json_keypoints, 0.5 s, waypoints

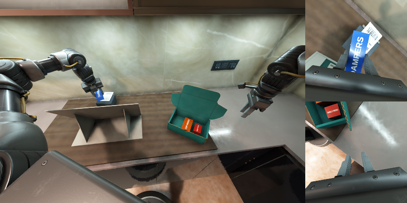R 639 -279 212, 1 5 -100, 99 -12 0, 30. L 523 609 163, 23 13 -96, 78 -62 11, 41. Base. Head 22 42. Camera 128 31 614, 69 28 -67, 37 -93 0
{"right": {"points": [638.5, -285.2, 331.9, 614.4, -275.9, 212.0, 664.0, -281.7, 212.0]}, "left": {"points": [494.6, 593.3, 278.8, 546.6, 589.8, 166.4, 498.9, 627.5, 159.8]}, "base": [0.0, 0.0, 0.000], "head": [0.384, 0.732]}

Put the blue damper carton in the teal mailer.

{"right": {"points": [638.0, -285.1, 332.3, 613.9, -275.8, 212.5, 663.6, -281.6, 212.5]}, "left": {"points": [554.2, 492.4, 306.0, 609.6, 458.5, 201.0, 570.1, 498.0, 183.7]}, "base": [0.0, 0.0, 0.001]}
